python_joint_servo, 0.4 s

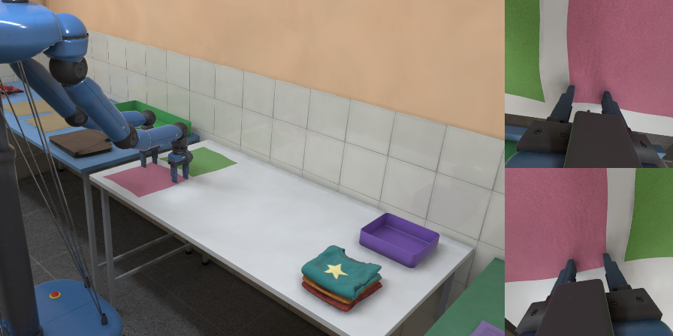R joints -12 31 55 0 -85 -79, 598 -109 13, 0 -1 -100, 100 2 0, 52. L joints -11 29 58 0 -86 -78, 592 115 13, 0 1 -100, -100 -1 0, 52. Torso joints 709. Base. Camera -638 -1684 953, 67 62 -40, 69 -72 5
right.servo_j([-0.205, 0.535, 0.954, -0.009, -1.490, -1.381])
right.gripper.move(0.052)
left.servo_j([-0.197, 0.503, 1.006, -0.006, -1.508, -1.363])
left.gripper.move(0.052)
torso.move(0.709)
base.move(0.000, 0.000, 0.000)

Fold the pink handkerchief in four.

right.servo_j([-0.205, 0.541, 0.933, -0.008, -1.477, -1.382])
right.gripper.move(0.045)
left.servo_j([-0.197, 0.504, 0.995, -0.006, -1.499, -1.363])
left.gripper.move(0.047)
